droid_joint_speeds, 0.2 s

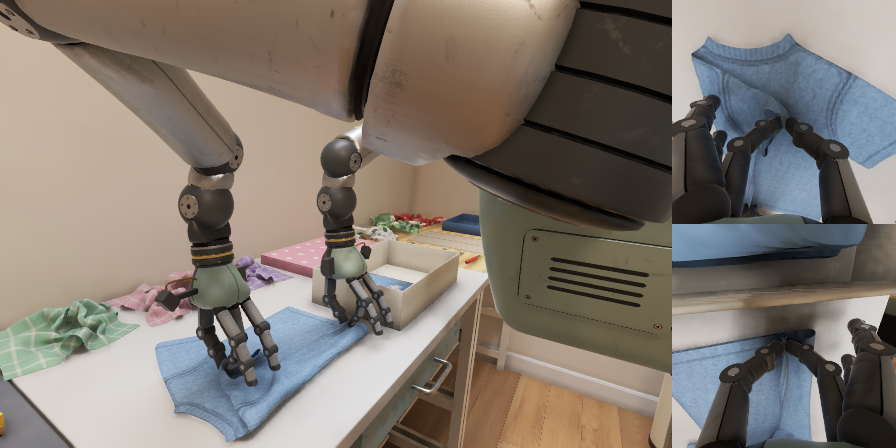R joints 108 28 -123 116 -63 14 -7, 415 -140 26, -17 -1 -99, -99 -1 17, 0, tips 0 -9 146, 23 78 145, 0 8 148, -23 78 145. L joints 108 21 -123 101 -64 21 -12, 476 112 35, -17 1 -98, 98 1 -17, 0, tips 0 9 146, 23 -77 145, 0 -7 148, -23 -77 145. Torso joints 648. Base. Camera 66 456 352, 54 -82 -19, -83 -55 5

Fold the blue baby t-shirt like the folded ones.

[-0.01, 0.00, 0.00, -0.01, 0.00, 0.00, 0.00, 1.00, 0.000, 0.000, 0.000, 0.000, 0.000, 0.000, 0.000, 0.000, 0.000, 0.000, 0.000, 0.000, -0.01, -0.02, -0.01, -0.04, 0.00, 0.01, -0.02, 1.00, 0.000, 0.000, 0.000, 0.000, 0.000, 0.000, 0.000, 0.000, 0.000, 0.000, 0.000, 0.000, 0.000, 0.000, 0.000, 0.00]
